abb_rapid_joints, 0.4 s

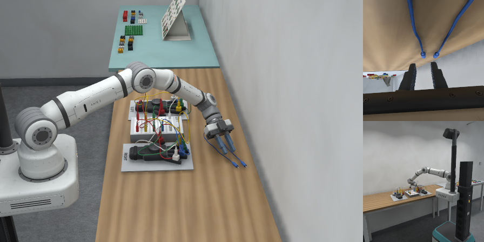R joints -22 73 56 -58 73 -54, 766 92 48, 23 -79 -57, 96 28 0, 28. Torso joints 503. Base. Camera 247 -1302 1051, 19 84 -51, 98 -22 1
MoveAbsJ [-22.2,72.7,55.7,-58.5,73.2,-54.5], vmax, fine, tool0;
g_MoveTo 27.7;
Set_torso [502.7];
Set_base [0.0,0.0,0.0];

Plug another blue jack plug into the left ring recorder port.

MoveAbsJ [-19.2,74.8,55.3,-60.3,70.0,-54.8], vmax, fine, tool0;
